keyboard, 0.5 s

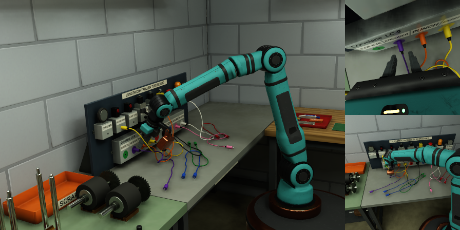R -167 574 1730, -43 86 28, 55 0 84, 32. Camera 668, -1 25 97, 100 5 0

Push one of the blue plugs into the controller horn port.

> d58 r64 s32 e38
